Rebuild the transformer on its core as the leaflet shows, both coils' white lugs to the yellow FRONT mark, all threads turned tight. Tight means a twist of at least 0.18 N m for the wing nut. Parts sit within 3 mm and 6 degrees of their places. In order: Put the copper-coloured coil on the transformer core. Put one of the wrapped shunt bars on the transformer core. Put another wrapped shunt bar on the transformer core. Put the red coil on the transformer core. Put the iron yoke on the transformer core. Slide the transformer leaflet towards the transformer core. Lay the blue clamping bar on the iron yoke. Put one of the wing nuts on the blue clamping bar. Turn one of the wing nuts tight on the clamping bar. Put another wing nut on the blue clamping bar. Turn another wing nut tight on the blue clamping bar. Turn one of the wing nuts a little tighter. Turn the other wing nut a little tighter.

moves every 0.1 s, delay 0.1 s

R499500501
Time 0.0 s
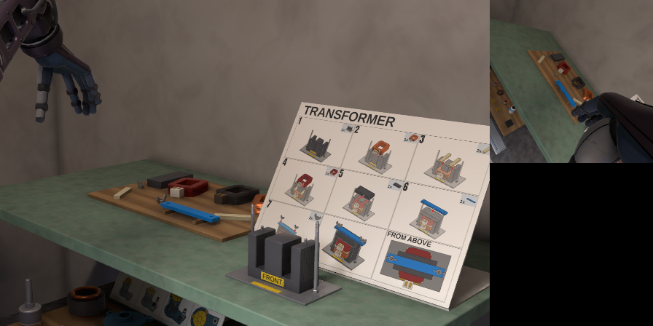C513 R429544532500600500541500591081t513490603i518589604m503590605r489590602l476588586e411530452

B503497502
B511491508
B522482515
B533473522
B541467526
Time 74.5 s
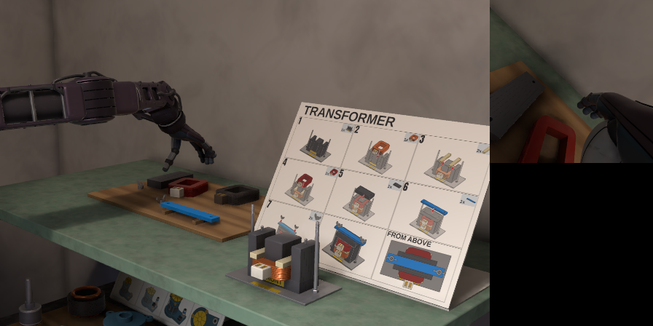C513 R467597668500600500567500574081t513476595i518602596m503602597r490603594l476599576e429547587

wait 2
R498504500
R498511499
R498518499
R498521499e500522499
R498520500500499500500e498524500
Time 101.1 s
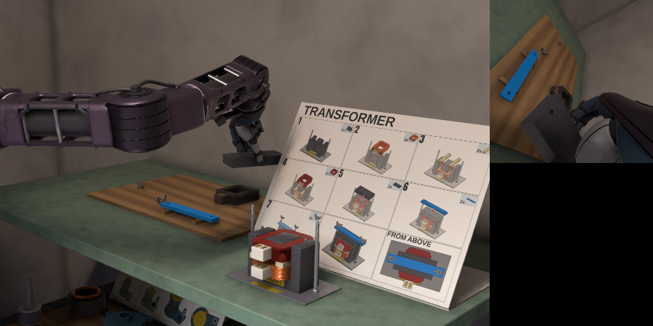C513 R508575592537591516460500592044t513512605i521568606m506568605r491536547l482535542e462545519

B496482427
B496484435
B496486442
B497488451
B498491461
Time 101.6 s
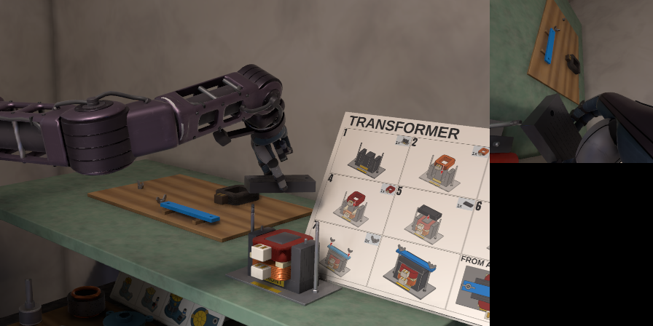C513 R517575544540591507484500599044t513511605i521568606m506568605r491536547l482535542e454545483

B499493472
B500496484
hold
hold
hold
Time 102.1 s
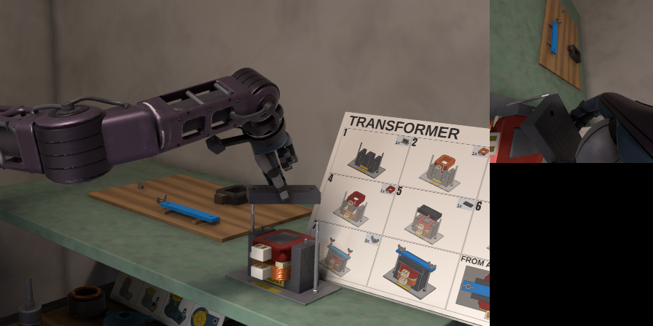C513 R517575531540591504491500600044t513511605i521568606m506568605r491536547l482535542e449545472

hold
hold
R498496500500503500500
R498496502500507500500
R498496502500512499500
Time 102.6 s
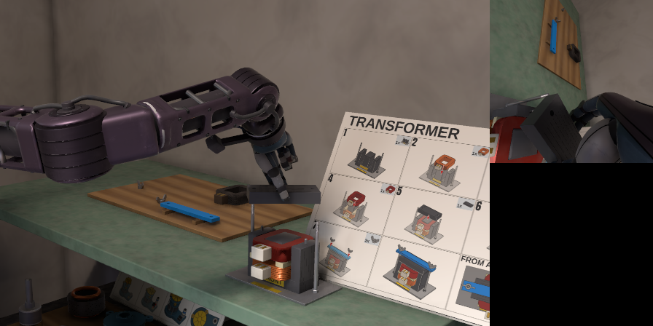C513 R517575531540592503493500600044t513511605i521568606m506568605r491536547l482535542e449545472

R498496502500516499500
R498496502500518500500
R498496502500519500500
R498496503500520499500
R498496503500520499500
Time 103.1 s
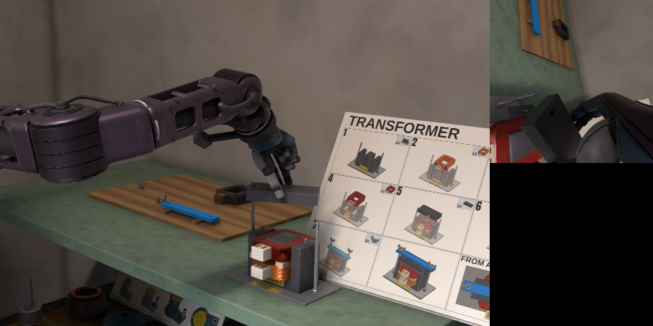C513 R518575531539591491521500598044t513511605i521568606m506568605r491536547l482535542e448544470

R498496503500520500500
R499496502500519500500
R499497502500519499500
R499497503501520499500
R499501503501520499500
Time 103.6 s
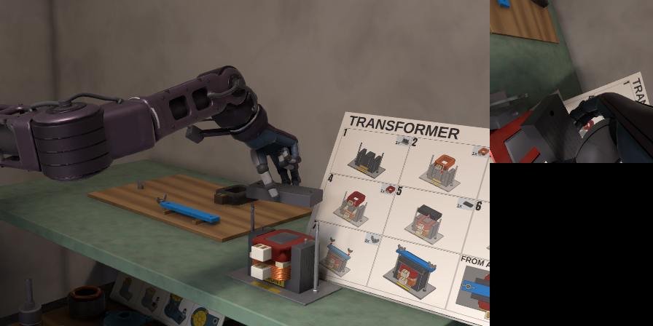C513 R518575531535591479552500585044t513511605i521568606m506568605r491536547l482535542e448544471

R499506503500518500500
R498517502499512500500
R498523501500506500500e500504500
R498523500500502500500e499505498
R498516500e499503499
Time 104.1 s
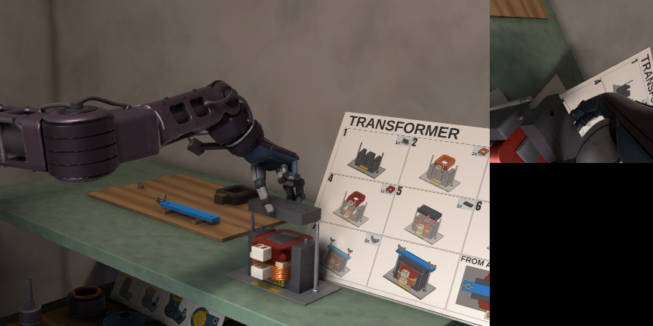C513 R518583532529591472569500572044t513511605i521568606m506568605r491536547l482535542e450545473

R497507501e500501500
hold
R498496501
R498497501
hold
R498498501500500499500
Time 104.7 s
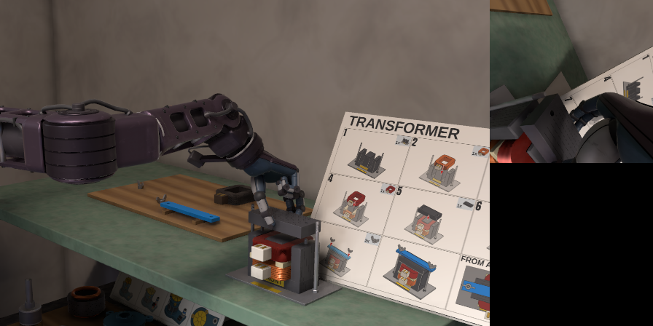C513 R518587532529591472570500572044t513511605i521568606m506568605r491536547l482535542e450546473

R498500501499500498500
R497502501
R497503501t503533490i497481496r500501500
R498503501
R498503501
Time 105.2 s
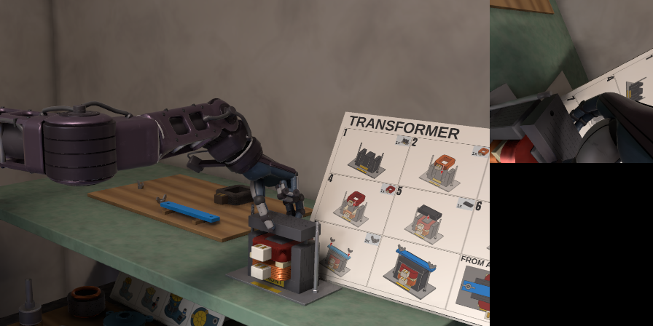C513 R518589532530591471569500572044t513511605i520568605m506568605r491536547l482535542e450546473

R498503501
R498503501
R498502501
R498500501
R498500501500501500500
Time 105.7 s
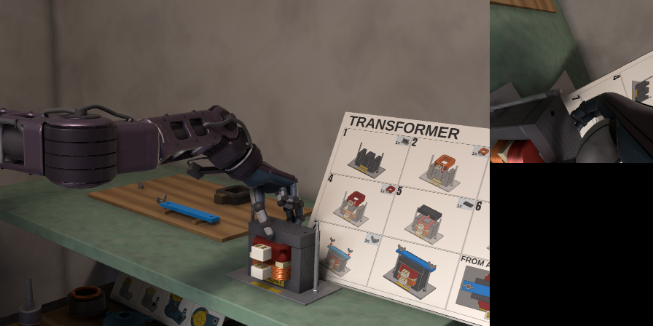C513 R518591532531591471569500572044t513511605i519568605m505568605r491536547l482535542e450547473

R498497501500500500500
hold
R499497500
hold
hold
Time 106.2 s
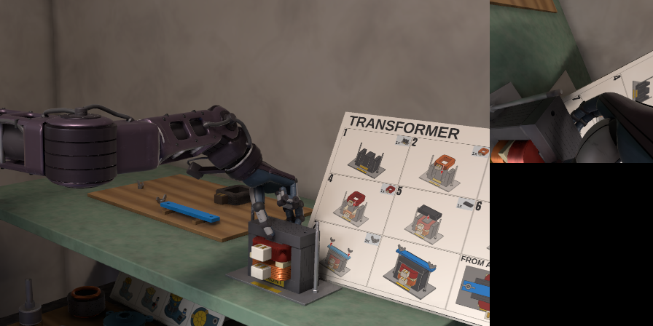C513 R518591532530591471569500572044t513511605i519568605m505568605r491536547l482535542e450547473

hold
R499500500t501530492i499484497m500485496
R499500500500501499500t500514498i500493499m500493499
Rt500499500i500501500m500501500
Rt500497500i499502500m500502500
Rt500496500i499504500m500504500
Rt500489499i500511500m500511500r500500501l500499501
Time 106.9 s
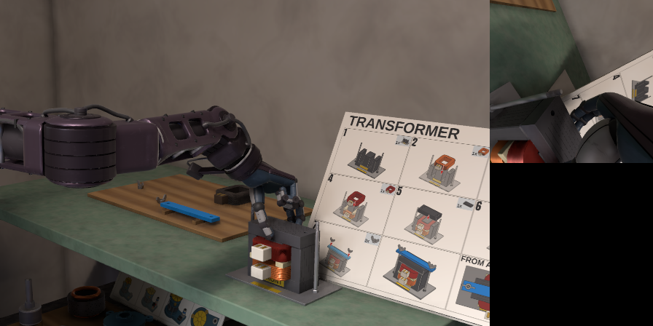C513 R518591532531591471570499571049t513508605i519570605m506570605r491536547l482535542e450547473

Rt500491500i501509500m500509500r500498505l500498504
Rt500496500i501503500m500503500r500499504l500499503
Rr500498505l501499505
Rt500502500r500499504
Ri500499500r500499504l501499503
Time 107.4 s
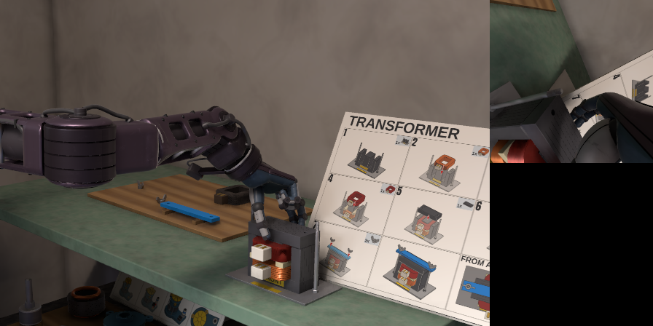C513 R518591532531591471570499571065t513500604i520577605m506577606r492534552l482533547e450547473

Rr500500502
Rl500500501
hold
R499496501t500509500i500492500m500492500
R499487501499500500500t500513500i500489500m500488500
R499478503497499499500t500512500i500489500m500488500
R498472508493497496500t500511500i500492500m500487499
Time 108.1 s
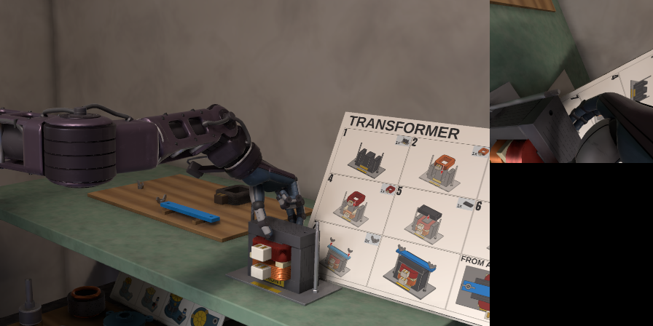C513 R518590532531591471570500571049t513509605i520570606m506570606r492534555l482533550e450547473

R498472515489496494500t500502500i500499500m500498499
R498479521486496492500t501514497i499493498m499492497r500500499l500500499
R498488526483495492500t500503500i500494500m500495500r500500501l500500501
R497493528483494492500t499503500i500495500m500496501r500500501l500500501
R497494528482494491500t499500501i501497501m500499501e514492528
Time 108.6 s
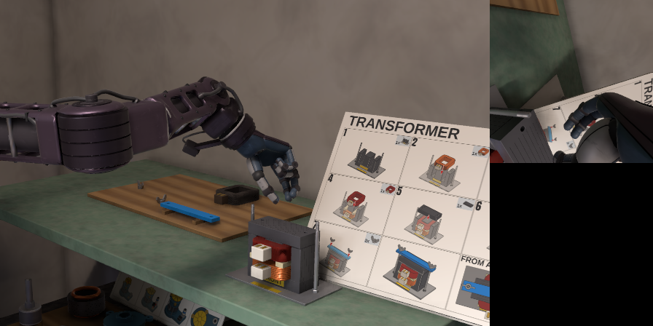C513 R518579539541580457566507575023t514523603i519560605m505557604r492534555l482533549e455544480

R497495527483495491500t500505499i500497499m500498499r500500499l500500499e512487528
R498494527483495491500t500499500i500499500m500499500r500500499l501500500e511485530
R498494527483495492500t500505499i500497499m500497499l500500499e510485532
R499495525483494491500t500498501i500500501m500500501l501500500e508484532
R502496522483494491500t500504500i500498500m500499500e506483531
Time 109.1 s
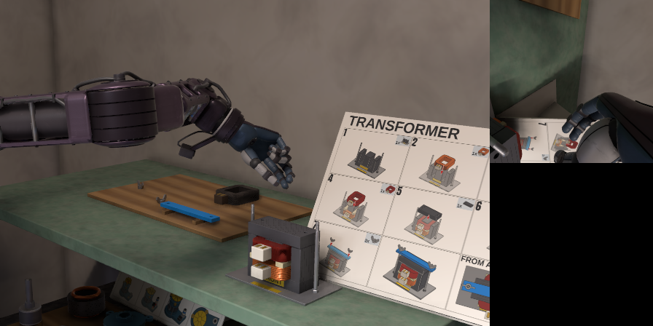C513 R518576551556558441560520577020t513523604i520556605m505555605r492534555l482533550e461538495

R506496519483494491500t500498501i500500501m500502501e504483530
R511497515483494492500m500501500e503486529
R515497512483494492500i500501500e502489528
R516498510483495492500e502495525
R517498510483494491500e502499523
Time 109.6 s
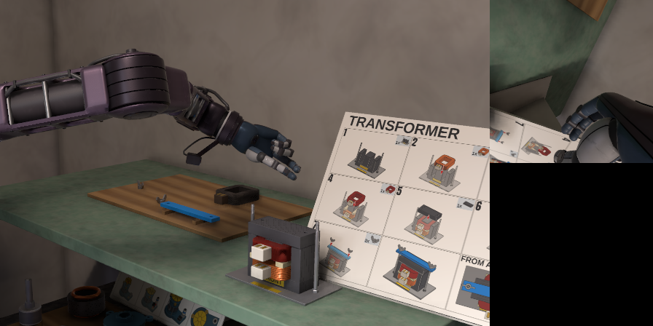C513 R522574560569531434557533575020t513523605i520555606m505555605r492534555l483533550e463530510

R516499511483494491500
R516498510484494491500
R513498508487495493500
R510498506490496495500
R506499504492497496500
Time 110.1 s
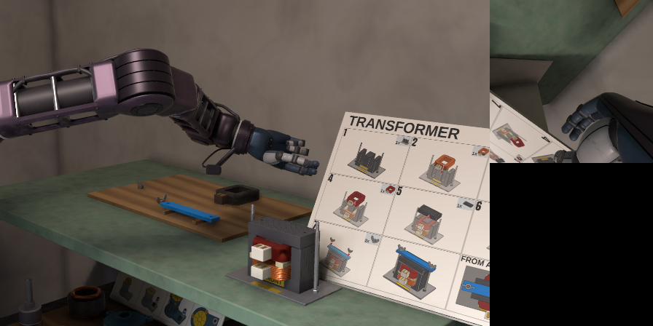C513 R531572564577503436556545570020t513523605i520556605m505555605r492534555l483533550e464531520

R504499503495498497500
R501499502497499498500
hold
hold
hold
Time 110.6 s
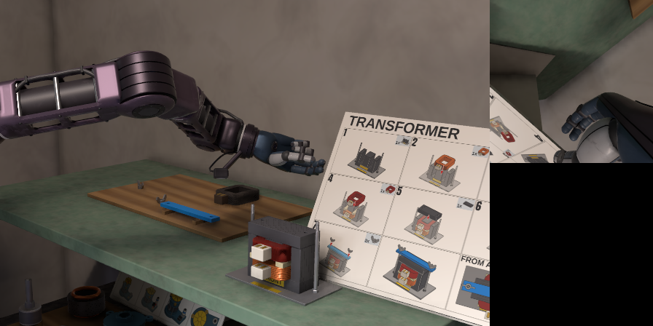C513 R534572566579494439556548567020t513523605i520556605m505555605r492534555l483533550e464532522

R506499496t500503500i500497500m500498500
R512499492t500505499i500498500m500499500
R514500490t501511497i499495499m500496499r500500499l500500499
R512500491t500503500i500498500m500499500r500500501l499500500
R509499493t500505499i500497499m500497499r500500499l500500499
R507499495t499495501i501501500m500500501r500500501l500500501
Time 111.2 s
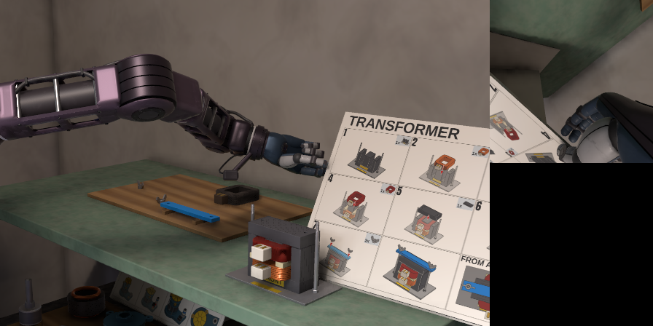C513 R539572562579494439556548567009t513531603i519552605m505553605r492534555l482533549e464533521

hold
hold
hold
Rt500504501i500496501m500494500
hold
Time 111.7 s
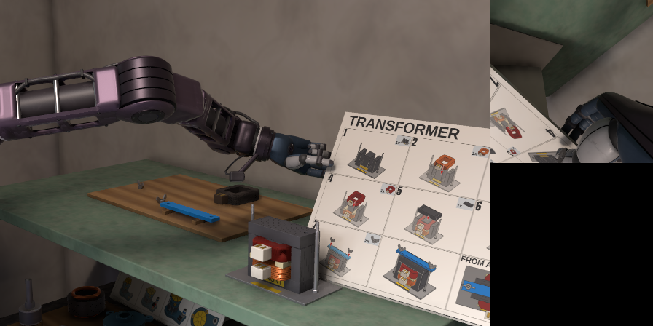C513 R541572561579494439556548567014t512526604i520553605m505552606r492534556l482533550e464534520

Rt500505500i499495500m500494500
Rt500507499i499493499m500494499
Rt500506500i500493500m500495500
Rt500504500m500500499
Rt501508497i499498498m499496497r500500499l500500499
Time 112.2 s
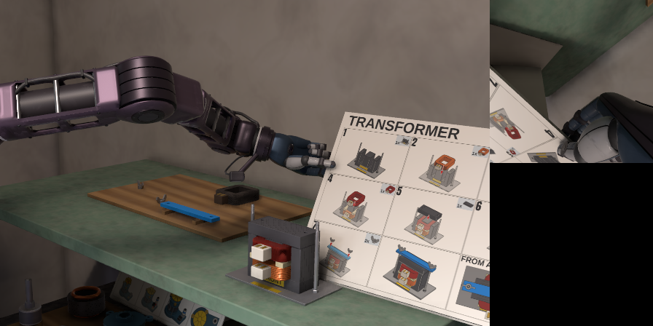C513 R541572561579494439556548567000t512532605i520545606m506545606r492534556l482533550e464534520

Rt502516492i498494496m499492495r500500497l500500498
Rt503521490i497491495m499489495l501500498
Rm499490495l501500498
R498499503m499490495r500500498l501501498
R496499506500501500500r500500498
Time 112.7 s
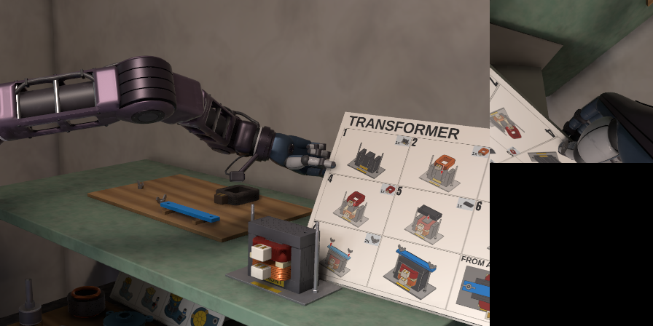C513 R541572561579494439556548567000t513534604i519544605m505545605r492534553l483533548e464534520

R495499509r500500498l500500498
R493499513
R491499517500501500500t502520491r500500498l500500498
R489499522500502500500
R487499525
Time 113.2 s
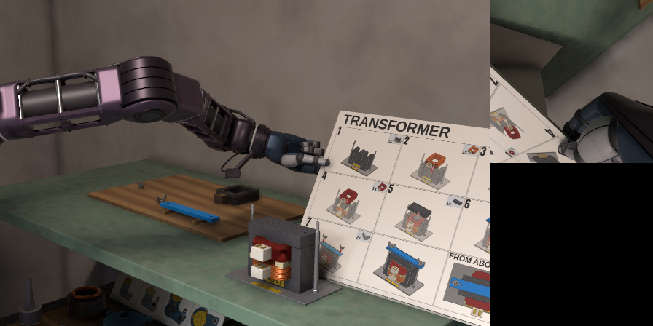C513 R538572566578495438557549566000t513534604i519544605m507544605r492534550l482533545e464534524

R486499526500502499500r500501498l500501499
R487499525500502499500
R487499526500502500500
R487499527500502500500
R486499526500502500500
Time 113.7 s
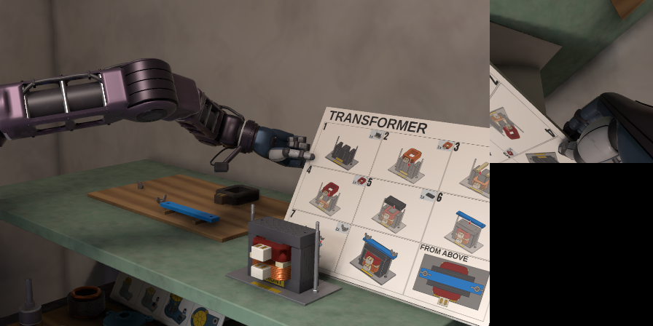C513 R533572579576494435559549565000t513534604i519544605m507544605r492534548l482534544e463536535

R487499526r500501499l500501499
R487499526500502500500
R488499525e491501527
R488499522
R490499518500501499500
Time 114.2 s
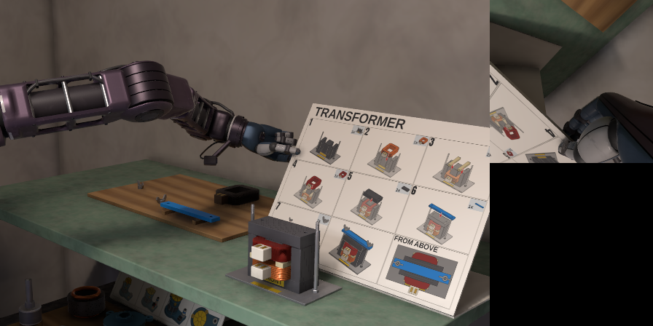C513 R527572591574495433561549563000t513534604i519544605m507544605r492535547l482535543e459538547

R492499514
R495499510500501500500
hold
hold
R498499500e499497501
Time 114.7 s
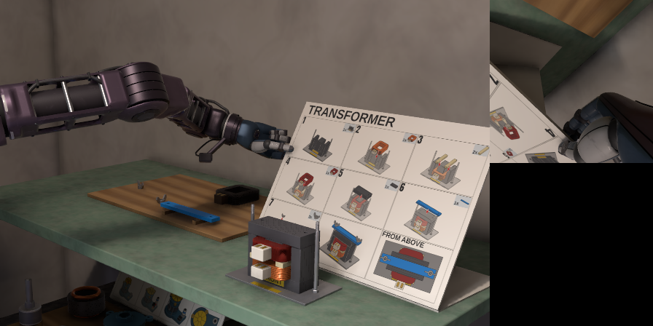C513 R525572596573494432562549562000t513534604i519544605m507544605r492535547l482535543e457539554

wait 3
Rt502515494i499494498m498492496
Rt501505498i500498499m499497499
Rt500499500i500501500m500501500
Rt500497500i500503500m501503500
Rt500495500i500505500m501505500
Rt500493500i500507500m500508500r500500503l500498502
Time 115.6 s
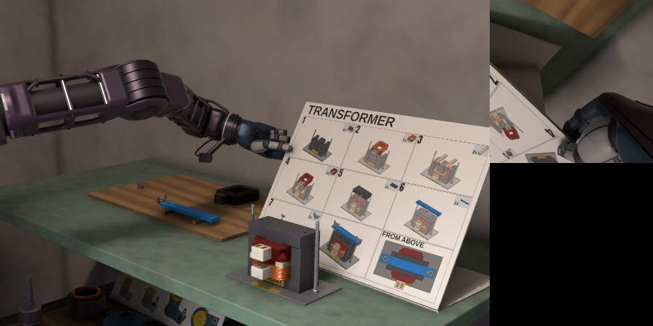C513 R525572596573494432562549562002t513532604i520546605m507546605r492535547l482535543e457538554

Rt500495500i500505500m499505500r500499503l500499502
Rt500498500r500499506l500498505
Rm499500500l500499503
Rm499500500r500499504
Rr500500503l501500503
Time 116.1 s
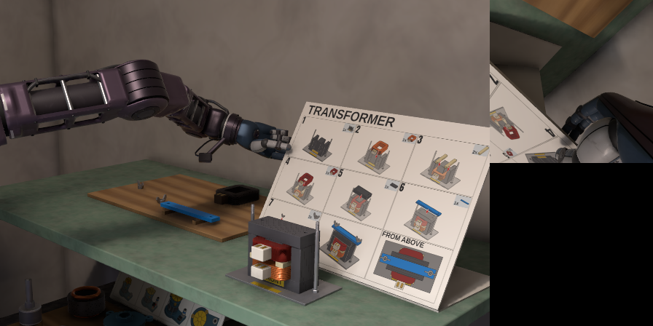C513 R525572596573494432562549562014t513526604i520552605m506553605r492534553l482533547e457538554

hold
hold
R494499505501500500500t500488500i500512500m500512500e497497505
R489499510502500501500e494493510
R482500517503501502500e489491516
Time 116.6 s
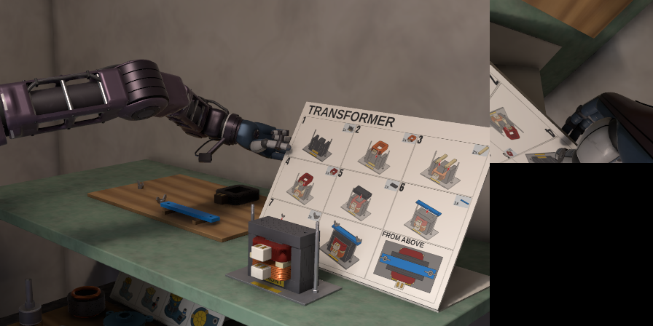C513 R524572596573495432562548562019t513524604i520555605m505555605r492534556l482533550e456538554

R477501520505502503500e486489520
R473501520510503506500e487487517
R472502517514504508500e490486510
R473502513517505510500e494487504
R476502509517505510500e498488499
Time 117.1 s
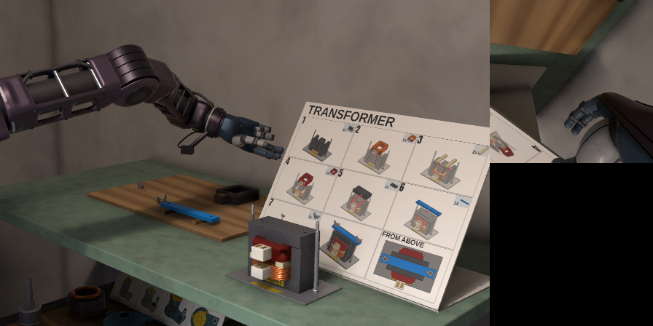C513 R514573604570509429560545566038t513514604i520564605m505565605r492534556l482533550e451532561

R478502507517505511500e501490494
R478503507517505511500e501490493
R479503507517505510500e500490494
R479502507517505510500e499487495
R479502506517505510500e501488491
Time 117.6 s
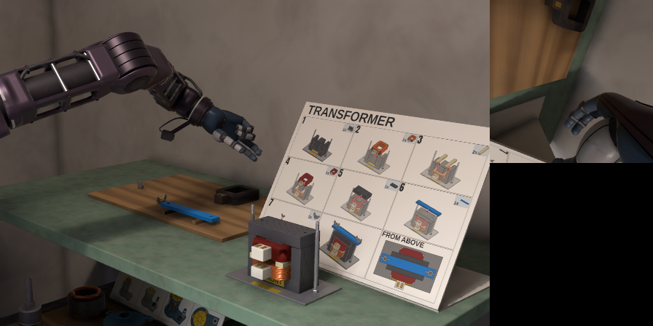C513 R503576608560541431559536573038t513514604i520564605m505565605r492534556l482533550e450527560

R478503506517505510500e501488491
R479503506517505510500e501489491
R479503506516505511500e502491490
R479503506517505511500
R479504505517505510500
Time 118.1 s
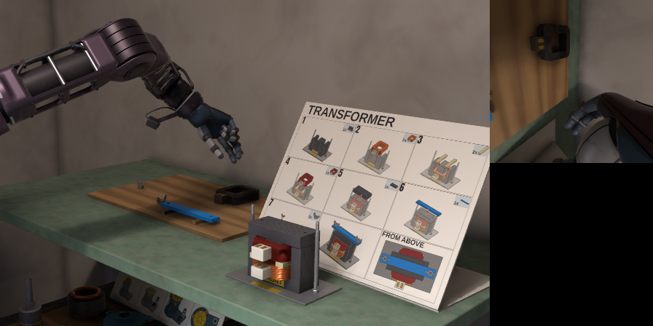C513 R492578612545568442560525576038t513514604i520564605m505565605r492534556l482533550e451521555

R478504506517505510500
R479504505516505511500
R479504506517505511500
R479504505517505510500
R479504505517505510500
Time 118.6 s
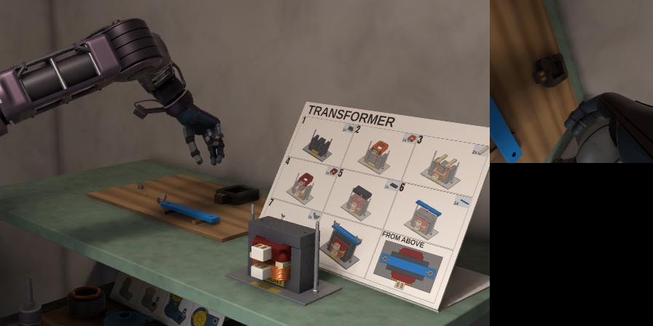C513 R482581615527588461563514576038t513514604i520564605m505565605r492534556l482533550e455521548

R480506505516505510500
R484514504517505510500
R489522502516504510500
R494526500514503509500
R497525499511503507500
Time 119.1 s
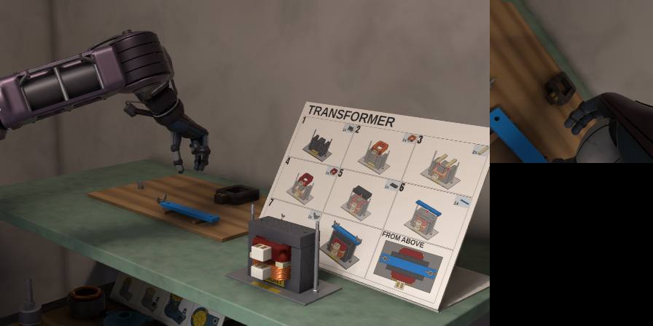C513 R473587617509599487568504573038t513514604i520564605m505565605r492534556l482533550e459526540

R499519499509503505500
R499514500506502503500
R499507500503501502500
R499503500501500501500
R499500500
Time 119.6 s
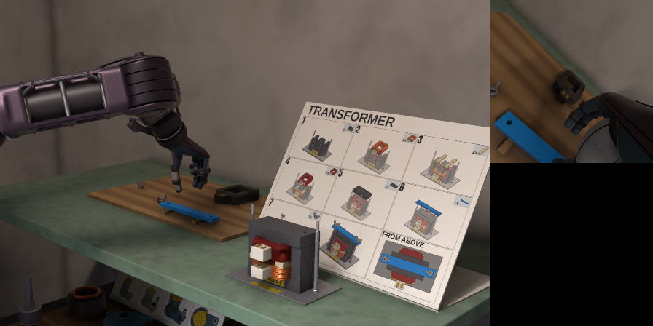C513 R472596618500600500570500571038t513514604i520564605m505565605r492534556l482533550e462534535

hold
hold
R499507500
R499515500
R499522500500500499500
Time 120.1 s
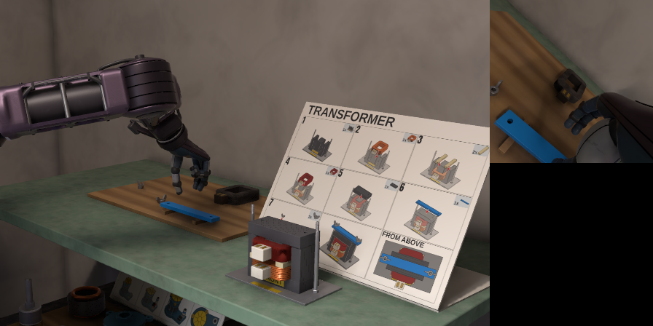C513 R473598617500600500570500571038t513514604i520564605m505565605r492534556l482533550e463535535

R499522500
R499519500
R498515500
R499511501e500505502
R499508501e500503501
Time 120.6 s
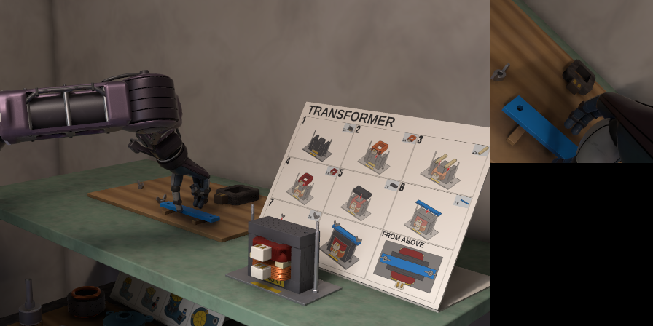C513 R473607617500600500570500571038t513514604i520564605m505565605r492534556l482533550e463541536

Re500501500
hold
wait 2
Rt500506500i500496500m500495500
hold
Ri500496500m500495500
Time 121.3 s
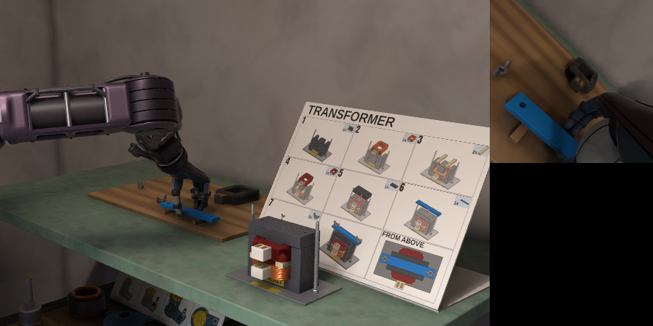C513 R473609617500600500570500571036t513515604i520564605m505564605r492534556l482533550e463542537

Rt500504500i500496500m500495500
Rt500504500i500496500m500495500
Ri500496500m500495500
Rt500499500i500496500m500494500
Ri500496500m500500499
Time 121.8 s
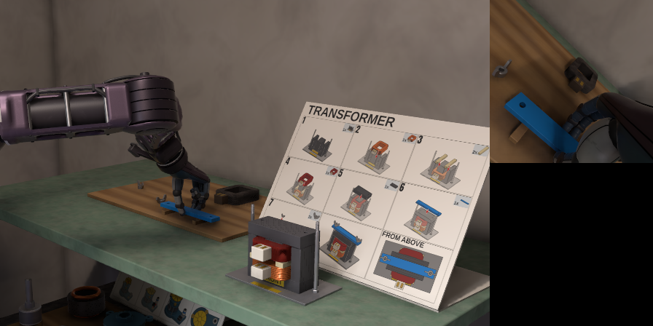C513 R473609617500600500570500571023t513522605i520557605m505556606r492534556l482533550e463542537

Ri500496500
hold
Rt501512497i499496498m500493498r500500499l500500499
Rt502523493i498491497m499487496r500500497l500500498
Rt503530488i498487495m499485494
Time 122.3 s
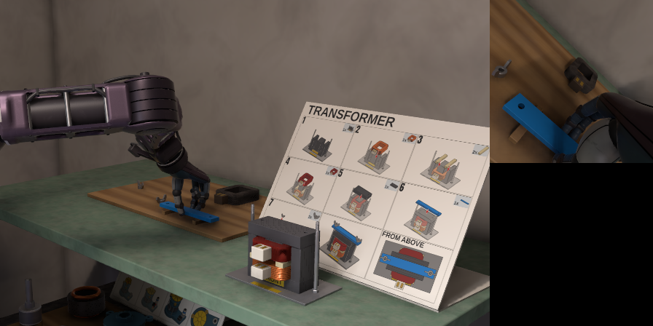C513 R473609617500600500570500571021t513520604i520554605m506555605r492534556l482533550e463542537

Rt503529489l501500498
R498498500i499486495r499500498l501500498
R498497500r499500498
R499493500m499486494r500500498l500500498
R499489501
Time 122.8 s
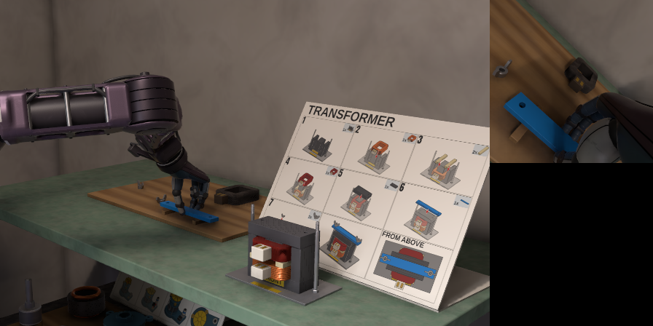C513 R473608617500600500570500571019t513522604i520553605m505553605r492534552l483533547e463542537

R499484501i497487495r500500498l500500498
R498479500
R501473495
R506469485r500501498l500501499e500479482
R513471473e501480470
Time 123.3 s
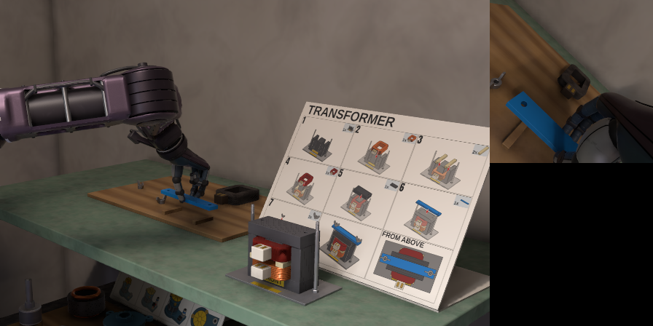C513 R473600617501600500570499571019t513522604i519553605m504553605r492534549l482533544e463537535

R520480461e502488458
R524485454e501494453
R524485452e498494451
R523480453e495493453
R522477455e492493454
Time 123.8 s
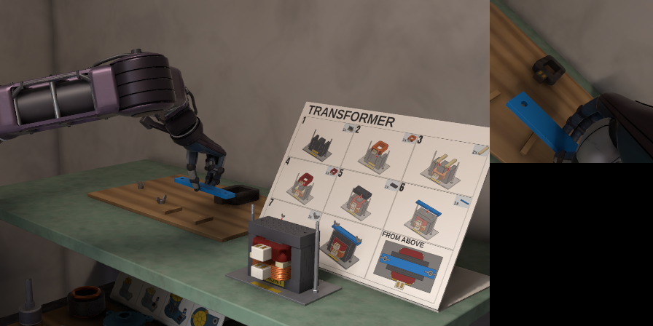C513 R483590599501600501570499571018t513522604i519553605m504553605r492535548l482534544e463531515

R523476455t501528489r500501499l500501499
R523476455
R524478453
R524481453499499500500
R525485452
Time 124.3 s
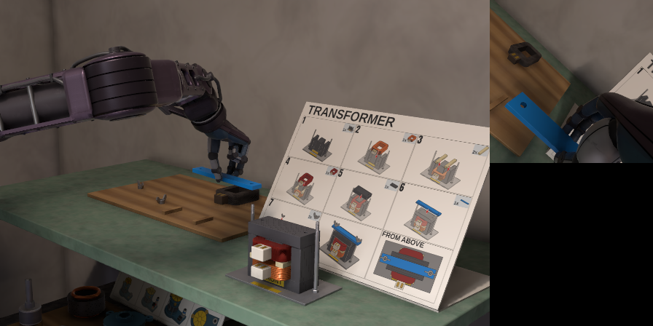C513 R495579576501600501570499571018t512522604i519553605m504553605r492536547l482535543e459530495

R525489451e487505470
R525493451e488506474
R525496451e488508476
R525498450e489509479
R525499451
